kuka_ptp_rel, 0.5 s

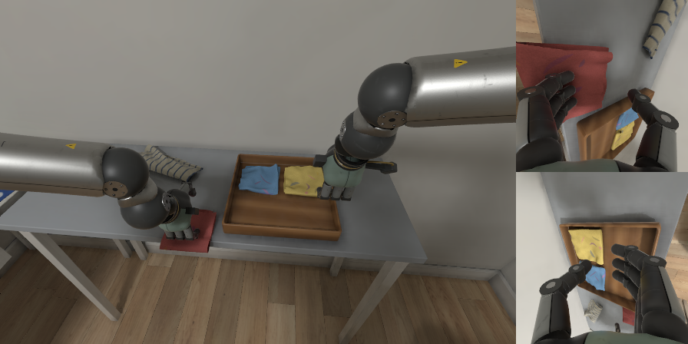R joints 125 29 -117 115 -65 -6 -6, 588 -124 150, 50 0 -87, -87 0 -50, 30, tips 0 -25 145, 23 22 147, 0 23 147, -23 23 147. L joints 111 49 -122 130 -60 -36 -16, 547 222 47, 61 0 -79, 79 0 61, 80, tips 0 50 145, 23 -49 146, 0 -48 147, -23 -48 147. Torso joints 618. Base. Camera 138 8 554, 75 7 -65, 9 -100 0

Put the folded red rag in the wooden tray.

R: PTP_REL {A1 0.05, A2 0.04, A3 0.02, A4 0.12, A5 -0.03, A6 -0.03, A7 0.07}
R: GRIP(31.0)
L: PTP_REL {A1 2.37, A2 0.87, A3 1.10, A4 2.71, A5 -2.94, A6 2.42, A7 2.31}
L: GRIP(81.6)
L: SET_index({index_x 0.0, index_y 2.5, index_z 0.3})
L: SET_middle({middle_x 0.0, middle_y 2.5, middle_z 0.1})
